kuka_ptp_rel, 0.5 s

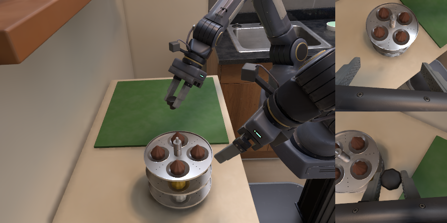R joints -31 36 11 92 -43 32 30, 519 116 224, 50 37 -78, 60 -80 0, 34. L joints 20 -8 -12 102 17 66 -82, 382 370 283, 44 -36 -82, -64 -77 0, 110. Torso joints 534. Base. Camera 496 783 659, 5 -81 -58, -100 -2 -6

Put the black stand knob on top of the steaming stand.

R: PTP_REL {A1 -8.31, A2 12.53, A3 3.45, A4 -18.69, A5 1.89, A6 8.20, A7 -3.15}
R: GRIP(0.2)
L: PTP_REL {A1 -0.02, A2 -0.04, A3 0.04, A4 0.03, A5 -0.03, A6 -0.02, A7 0.06}
